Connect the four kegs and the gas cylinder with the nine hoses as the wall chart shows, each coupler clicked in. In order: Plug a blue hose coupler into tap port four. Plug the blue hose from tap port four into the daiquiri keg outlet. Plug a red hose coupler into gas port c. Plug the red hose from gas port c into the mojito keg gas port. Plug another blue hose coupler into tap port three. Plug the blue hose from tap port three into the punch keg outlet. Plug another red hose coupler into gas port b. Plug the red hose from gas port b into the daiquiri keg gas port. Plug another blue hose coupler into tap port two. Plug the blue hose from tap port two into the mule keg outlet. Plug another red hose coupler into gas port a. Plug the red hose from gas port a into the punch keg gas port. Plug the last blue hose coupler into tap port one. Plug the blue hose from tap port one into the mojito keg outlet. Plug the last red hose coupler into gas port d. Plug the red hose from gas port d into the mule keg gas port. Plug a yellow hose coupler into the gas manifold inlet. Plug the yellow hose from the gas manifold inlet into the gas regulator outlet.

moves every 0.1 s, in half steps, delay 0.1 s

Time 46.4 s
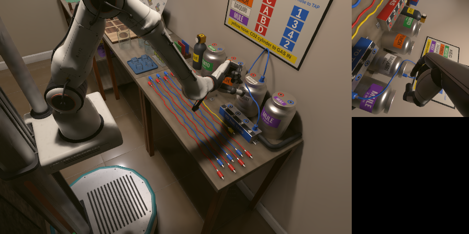C546 R575653445595532504498495600013t524542655i524592656m509562605r486558591l469557582e453546403

R425488432l500499502
R423488433r500499502
R430488438l501499501
R456494461
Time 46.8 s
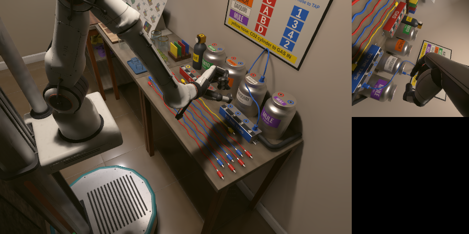C546 R558650431595532504497495600013t524542655i524592656m509561605r486557594l469556584e441541398

hold
R502500499
hold
R498494501
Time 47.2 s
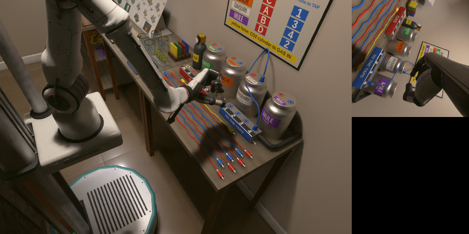C546 R555650428595533504498495600013t524542655i524592656m509561605r486557594l470555585e439540397

R492472506499500496500
R487448518501498492500
R468438546509498498500
R455442575518500506500
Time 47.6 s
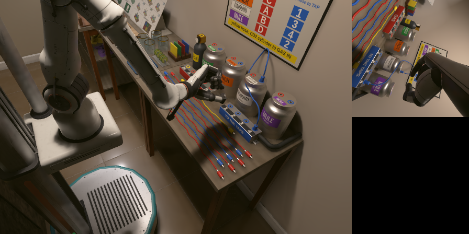C546 R553642431595530504497494600013t524542655i524592656m509561605r486557594l470555585e430537399

R459448592526500513500
R468454600531500516500
R469466605536498522500
R461478608538498528500
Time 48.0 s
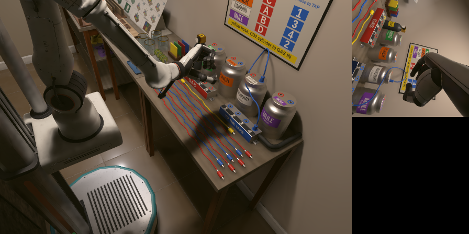C546 R544632452592539510500474597013t524542655i524592656m509561605r486557594l470555585e418536401

R455494603535498534500
R446506602536498538500
R441520596533500541500
R439534587528500541500
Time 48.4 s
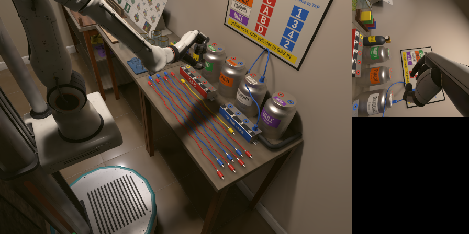C546 R533633475579557522511452587013t524542655i524592656m509561605r486557594l470555585e416536401

R436548580525500544500
R435556573522500544500
R432562565518502545500
R428566558514502546500
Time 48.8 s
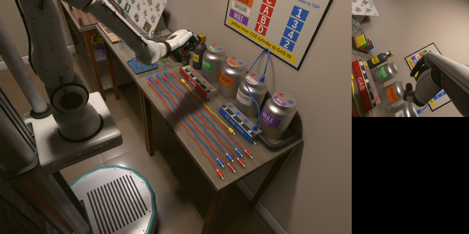C546 R519644493558575532530444577013t524542655i524592656m509561605r486557594l470555585e420536405

R426570552511504542500
R425572545508504542500
R423576539505506542500
R424576530501506540500
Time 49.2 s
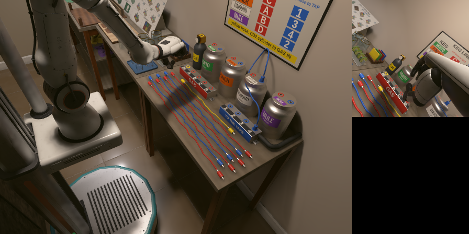C546 R501660504533587536550452572013t524542655i524592656m509561605r486557594l470555585e425538413

R422580521499506540500
R423582516497508538500
R428586519496512539500
R436588526496514539500
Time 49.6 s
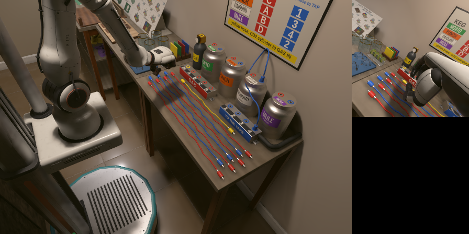C546 R484679509508594534567470568013t524542655i524592656m509561605r486557594l470555585e430541423

R448596531494518538500
R462596533494520533500
R478586520494520528500
R491570508493516521500
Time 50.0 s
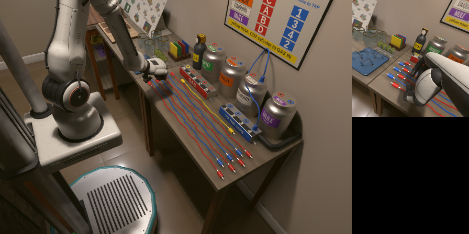C546 R472700516486594530581493559013t524542655i524592656m509561605r486557594l470555585e437550441

R497540500496510511500
hold
hold
hold
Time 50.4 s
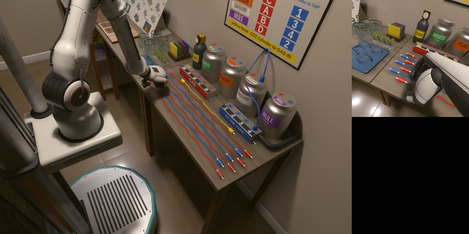C546 R471707517481594529585501553013t524542655i524592656m509561605r486557594l470555585e439553445

R493508508502502499500
R485516520
R482520525
R481516518
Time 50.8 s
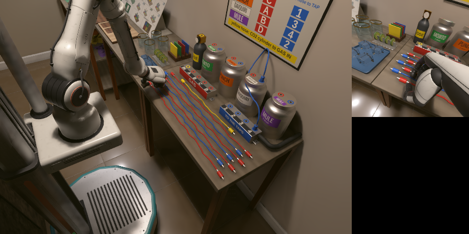C546 R469710520482594530585500553013t524542655i524592656m509561605r486557594l470555585e438555449

R479510499502490499500
R475506484502482499500
R479508481500484500500
R486512486500490500500
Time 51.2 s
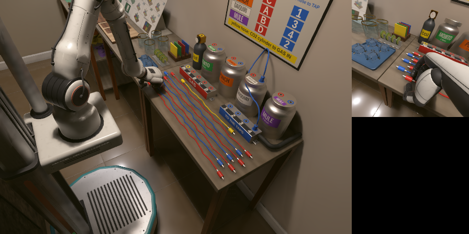C546 R464713520480594528581499559013t524542655i524592656m509561605r486557594l470555585e439556450

R495512494501494502500
R497512497
R500506497
Ri500499500
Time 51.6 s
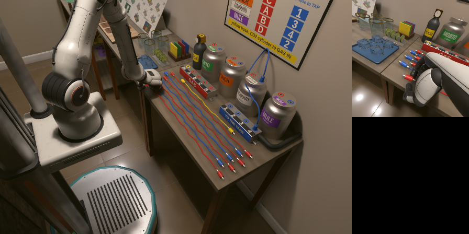C546 R463715519479594527578499562013t525543654i524592656m509561605r486557594l470555585e440558452

Ri500499501
hold
Rt500499501
Rt499502500i500497500
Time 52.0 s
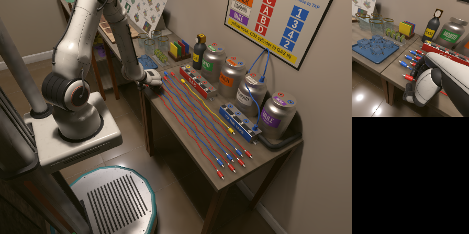C546 R463715519479594528578499562012t525543654i525591657m509561605r486557594l470555585e440558451

R499504498t500504500i501495500
R497504500
Rt500503500i501495500
Ri500495500
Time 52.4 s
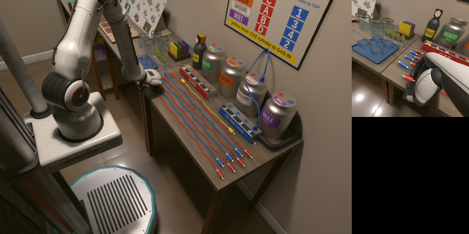C546 R463715519479594528578499562007t525546654i526587656m509561605r486557594l470555585e440558452

Rt500502500i500495500
Rt499503500i500495500
R499498498i499500500
R497492497t500505498i501494497m500500499r500500498l500500498
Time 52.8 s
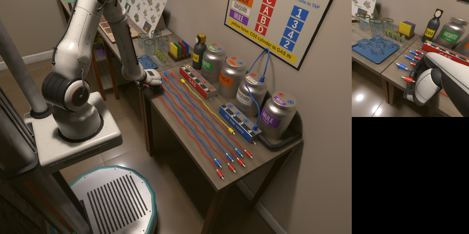C546 R463715519479594528578499562003t525548654i526583657m509561605r486557594l470555585e440558452

R497484497t501512495i502487494m500500496r500500496l501500496
R500474497t502512494i503486493m500500495r500500496
R502466499t501508497i501491496m500500495r500500496l501501496
R500464497t501507498i501493497m500500495r500500496l501501496
